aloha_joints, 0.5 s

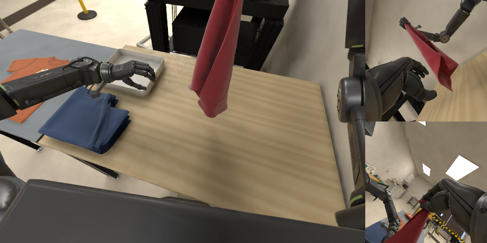R joints 80 24 -30 80 131 -75 -37, 479 -29 562, -16 77 -61, -13 60 79, 0, tips 12 35 104, 19 42 106, 3 40 106, -11 38 102, -23 40 92. L joints 65 67 -82 93 -6 53 76, 494 185 220, 13 -73 -67, -12 66 -74, 44, tips 13 -11 104, 18 -67 105, 3 -68 105, -11 -68 102, -23 -69 92. Torso joints 746. Base. Head 8 58. Camera 123 11 601, 52 7 -85, 14 -99 0
[1.136, 1.164, -1.433, 1.624, -0.107, 0.920, 1.319, 0.54, 0.013, -0.011, 0.104, 0.018, -0.067, 0.105, 0.003, -0.068, 0.105, -0.011, -0.068, 0.102, -0.023, -0.069, 0.092, 1.393, 0.414, -0.530, 1.395, 2.287, -1.307, -0.642, 0.00, 0.012, 0.035, 0.104, 0.019, 0.042, 0.106, 0.003, 0.040, 0.106, -0.011, 0.038, 0.102, -0.023, 0.040, 0.092, 0.746, 0.000, 0.000, 0.000, 0.141, 1.013]

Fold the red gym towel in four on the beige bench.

[1.136, 1.165, -1.433, 1.624, -0.107, 0.920, 1.319, 0.55, 0.013, -0.011, 0.105, 0.018, -0.068, 0.105, 0.003, -0.067, 0.105, -0.011, -0.068, 0.102, -0.023, -0.069, 0.092, 1.393, 0.414, -0.530, 1.395, 2.287, -1.308, -0.643, 0.00, 0.018, 0.070, 0.082, 0.015, 0.021, 0.094, 0.005, 0.028, 0.098, -0.011, 0.038, 0.102, -0.023, 0.040, 0.092, 0.746, 0.000, 0.000, 0.000, 0.144, 1.012]
